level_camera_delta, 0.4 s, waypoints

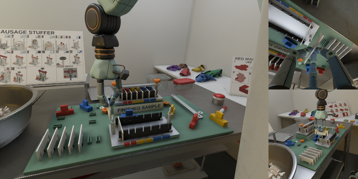R -88 204 419, -1 100 1, -96 0 -26, 2, tips 0 -10 147, 6 5 146, -7 5 146. Base. Camera 1225, 1 35 94, 100 -2 0

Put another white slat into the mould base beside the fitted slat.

R558541515500500499498t500509496i494492495m506493496 B500500500
